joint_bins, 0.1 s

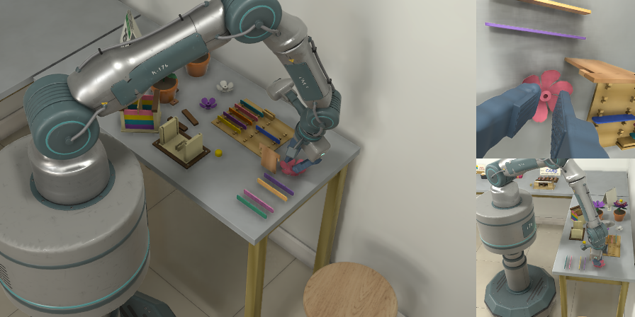R joints 13 61 93 33 36 -45, 588 -51 685, -2 33 -94, -5 94 33, 18. Torso joints 151. Camera -303 -1030 2058, 41 56 -72, 82 -57 3

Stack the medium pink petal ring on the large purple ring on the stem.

128 128 128 128 128 128 51 128
